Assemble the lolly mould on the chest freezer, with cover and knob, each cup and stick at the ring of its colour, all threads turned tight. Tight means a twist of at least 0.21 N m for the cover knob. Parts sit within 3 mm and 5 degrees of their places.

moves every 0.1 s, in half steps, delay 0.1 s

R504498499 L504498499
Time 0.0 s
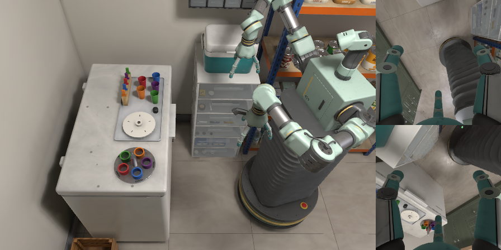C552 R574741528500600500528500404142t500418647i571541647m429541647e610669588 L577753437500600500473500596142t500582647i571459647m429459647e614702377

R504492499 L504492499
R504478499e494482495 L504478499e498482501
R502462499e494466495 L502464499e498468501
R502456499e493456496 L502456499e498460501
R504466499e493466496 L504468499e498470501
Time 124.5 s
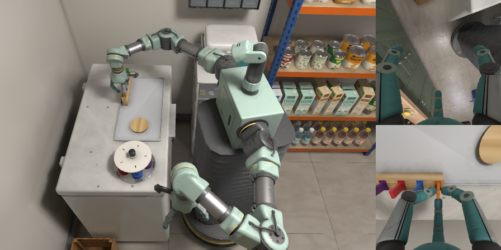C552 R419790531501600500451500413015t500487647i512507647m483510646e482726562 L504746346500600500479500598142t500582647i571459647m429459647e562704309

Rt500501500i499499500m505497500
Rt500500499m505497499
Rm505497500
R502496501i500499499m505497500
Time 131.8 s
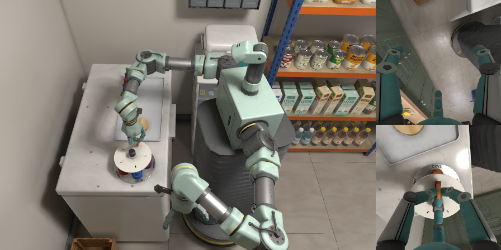C552 R448784444506600501568497427004t500490646i509505647m492505645e461721512 L504746345500600500479500598142t500582647i571459647m429459647e562704309

hold
hold
hold
R503500503t501508496i490491494m506496497
Rt500503499i497497498m502499499
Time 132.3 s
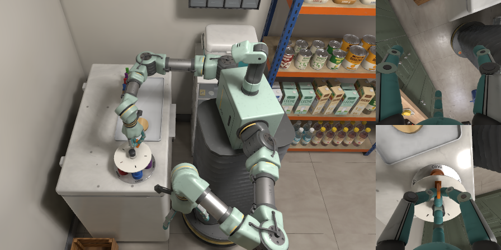C552 R448787444506600501568497427004t500490646i509505647m492505645e461724512 L504746345500600500479500598142t500582647i571459647m429459647e562704309

Rt500499500i501500500m499500500
R501496504t500498500i502501500m498501500
R501488504t500497500i503501500m497501500
R501474504500498500500t500496500i503501500m496502500
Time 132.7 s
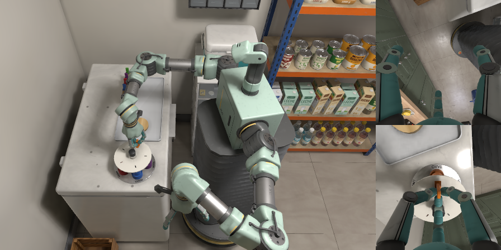C552 R448787444506600501568497427008t500488646i510507647m490506646e461724512 L504746345500600500479500598142t500582647i571459647m429459647e562704309

R500454508500488500500t500488500i511506499m490506500
R499438517498476501500i509505500m491506501
R491436542498464501500i507504500
R484444567496458501500
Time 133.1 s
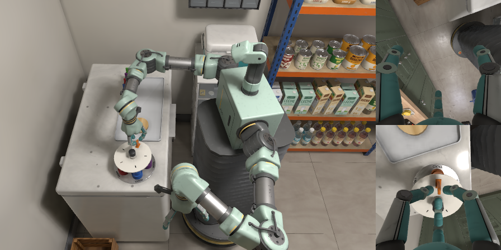C552 R448780445506600502572497431026t500478646i518511646m483510646e461719513 L504746345500600500479500598142t500582647i571459647m429459647e562704309

R479460585498454501500m498501500
R476474590496454501500
R478488590498454501500
R478494588498454501500
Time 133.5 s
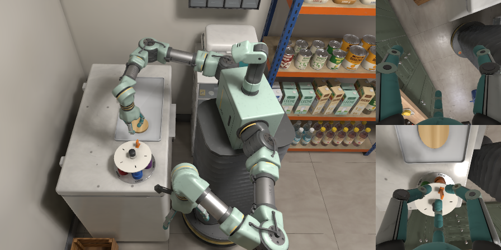C552 R444773458505600501588496453033t500476646i521512647m479512646e463712524 L504746345500600500479500598142t500582647i571459647m429459647e562704309

R478498583498454501500
R480500581498454501500
R479502579498454501500
R479504579499454502500
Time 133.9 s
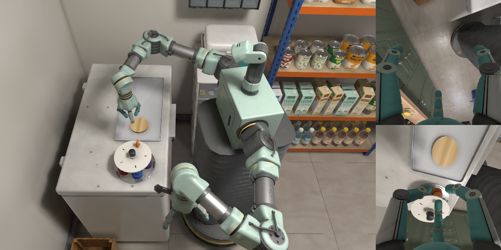C552 R440772473505600501598496479033t500476646i521512647m479512646e467710536 L504746345500600500479500598142t500582647i571459647m429459647e562704309

R479504579497454503500
R481506578499454502500
R481508578498454501500
R481508578498454501500
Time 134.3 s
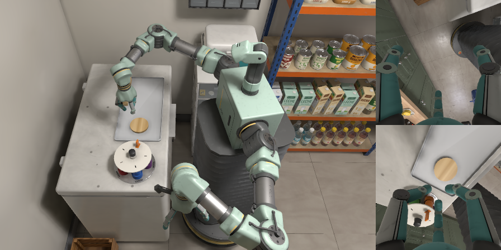C552 R436774486503600501600497508033t500476646i521512647m479512646e472709546 L504746345500600500479500598142t500582647i571459647m429459647e562704309

R481506576498454501500
R481506576499452502500
R481506578499452502500
R480508581499454502500
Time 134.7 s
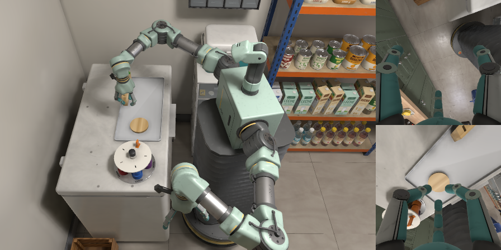C552 R432775500503600500593497536033t500476646i521512647m479512646e476709554 L504746346500600500479500598142t500582647i571459647m429459647e562704309

R480506583499454502500
R479506585501454502500
R478506588501454502500
R476508590501454502500
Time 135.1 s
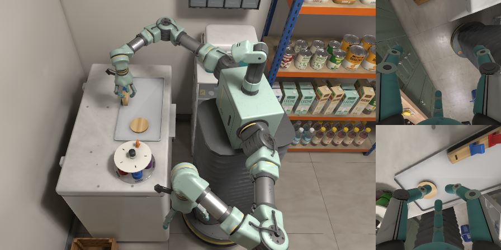C552 R429777515501600500579499561033t500476646i521512647m479512646e481710561 L504746346500600500479500598142t500582647i571459647m429459647e562704309

R474510597499454502500
R473510602499454502500
R476510597501462502500
R480510583501474502500
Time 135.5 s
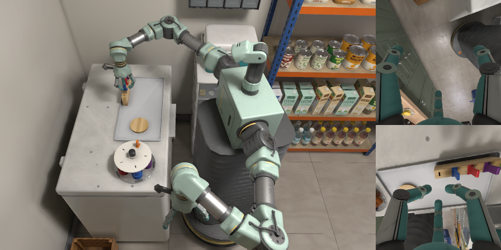C552 R424779532500600500559500581033t500476646i521512647m479512646e485711566 L504746346500600500479500598142t500582647i571459647m429459647e562704309

R488516551500486500500
R495520524500494500500
R501516504
hold
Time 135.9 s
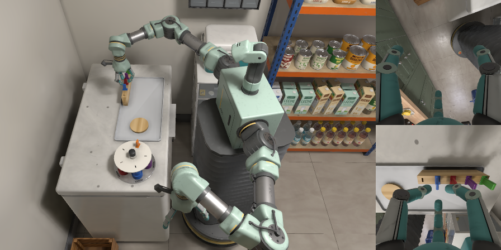C552 R421782543500600499549500587033t500476646i521512647m479512646e486712567 L504746346500600500479500598142t500582647i571459647m429459647e562704309

hold
hold
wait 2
R501498498
hold
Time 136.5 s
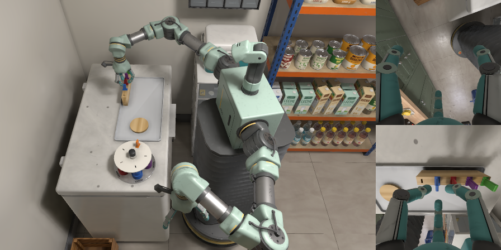C552 R421783543500600500549500587033t500476646i521512647m479512646e486713567 L504746346500600500479500598142t500582647i571459647m429459647e562704309

hold
R504496499
R504496499
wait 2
R504506499t500505500i495497500m504498500
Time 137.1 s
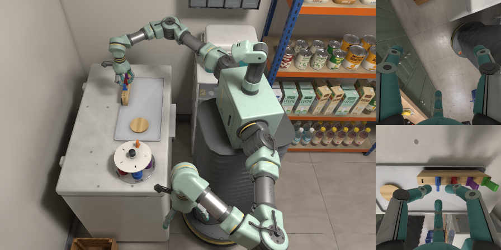C552 R421783542500600500549500587033t500476646i521512647m479512646e486713567 L504746346500600500479500598142t500582647i571459647m429459647e562704309

R503516497500502500500
R503524497t500505500i495497500m504498500
R504524499t500505500i495497499m504497500
R504520499t500505500i495497499m504497500
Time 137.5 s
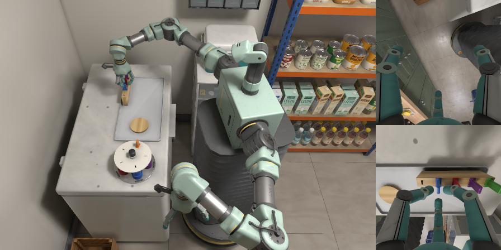C552 R421786542500600500550500587023t500481646i516509647m483510646e486714567 L504746346500600500479500598142t500582647i571459647m429459647e562704309

R504516501t500505500i495497500m504497500
R502510499t500505500i496498500m504498500
R502506501t500505500i496498500m504498500
R502502499t500505500i496497500m504498500
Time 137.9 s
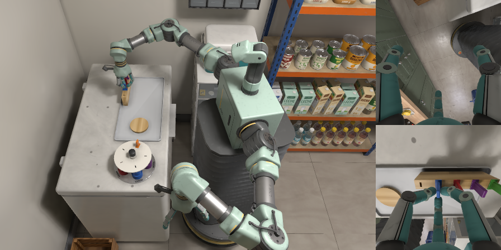C552 R421789542500600500550500587011t500487647i511506647m487507647e486716567 L504746346500600500479500598142t500582647i571459647m429459647e562704309

Rt500499500i500499500m504497500
Rt500499500i501500500m504497500
Rm503499500
Rt500506498i493496497m504498498
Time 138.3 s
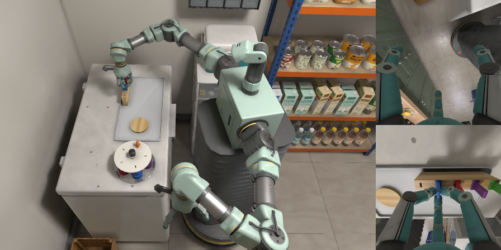C552 R421790542500600500550500587008t500487647i511506647m491505647e486716567 L504746346500600500479500598142t500582647i571459647m429459647e562704309

R502494501t500510496i488493494m508496494
R502478501t500508497i490494495m507496495
R502456501t500508496i490493494m508495494
R502426499
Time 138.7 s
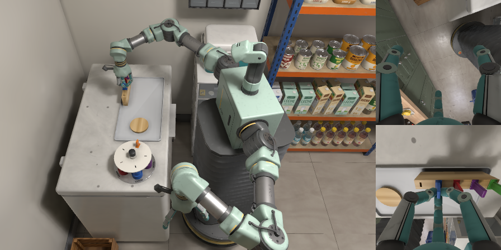C552 R421788542500600500550500587004t500490647i509506647m492504646e486716567 L504746346500600500479500598142t500582647i571459647m429459647e562704309

R504408493m508496495
R512414461
R520432425500502500500
R527454394500506500500
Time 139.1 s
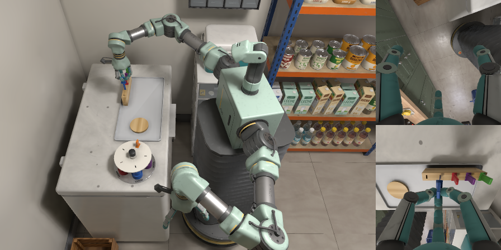C552 R422774539500600500550500587004t500490646i509506646m493504645e487710567 L504746346500600500479500598142t500582647i571459647m429459647e562704309

R529464379500512500500e472476462
R531472372500522500500e465476452
R531472370500530500500
R531472372500536500500
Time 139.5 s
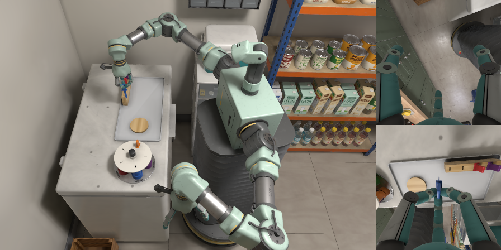C552 R426768517500600500557500582004t500490646i509506646m493504645e483705562 L504746346500600500479500598142t500582647i571459647m429459647e562704309

R532472374500538500500
R532472374500540500500m507496496
R532472374499542498500
R531472372498546499500
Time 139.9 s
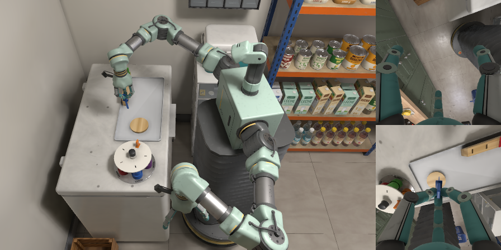C552 R432764494500600501575500566004t500490646i509506646m492504645e476702551 L504746346500600500479500598142t500582647i571459647m429459647e562704309

R531472372498546501500
R532472374498548501500
R532472374500548500500
R532472374500548500500
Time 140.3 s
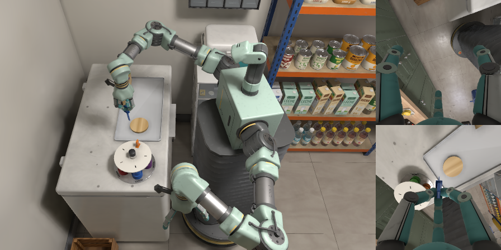C552 R436759471500600500591500543004t500490646i509506646m492504645e469700537 L504746345500600500479500598142t500582647i571459647m429459647e562704309

R532472374500546500500
R532474374498544501500i490492494m507497497
R532476374498544501500
R532482374498542501500
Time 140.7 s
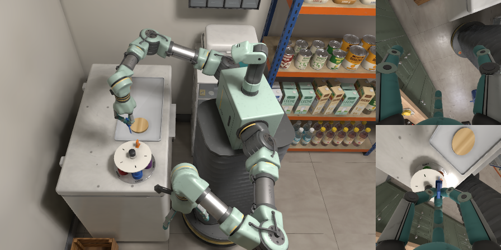C552 R442755448500600500599500516004t500490646i509506646m492504646e465697518 L504746345500600500479500598142t500582647i571459647m429459647e562704309

R532488374498540501500
R531504376500536500500
R530520383500532500500
R524542410500522500500
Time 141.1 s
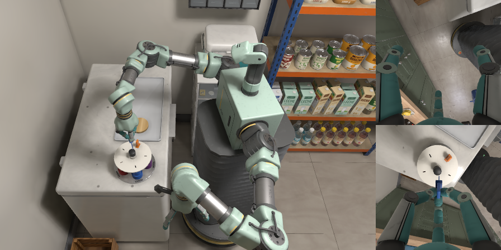C552 R447754425500600501600500491004t500490646i509506647m492504646e464697496 L504746345500600500479500598142t500582647i571459647m429459647e562704309

R516556441498514501500
R507554475
R505542494
R501522504
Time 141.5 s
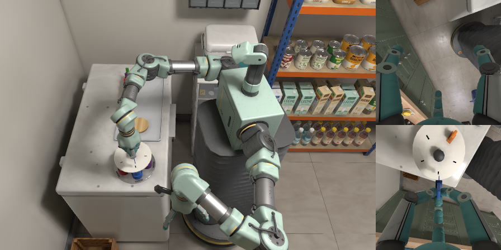C552 R449763414501600500598500483004t500490646i509506647m492504646e464703484 L504746345500600500479500598142t500582647i571459647m429459647e562704309

hold
hold
hold
hold
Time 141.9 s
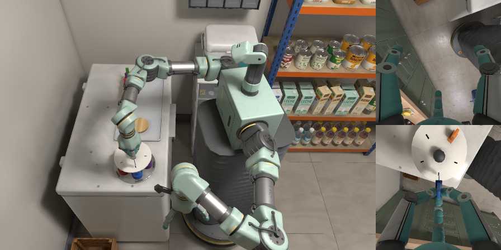C552 R449765414500600500599500483004t500490646i509506647m492504646e464706484 L504746345500600500479500598142t500582647i571459647m429459647e562704309

hold
hold
R502498506
R502498508
hold
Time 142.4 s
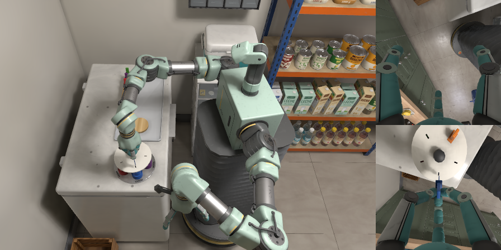C552 R449765415500600500599500483004t500490646i509506647m492504646e464706484 L504746345500600500479500598142t500582647i571459647m429459647e562704309

hold
hold
R501502504501502502500
R502506506501504504500
R502510506
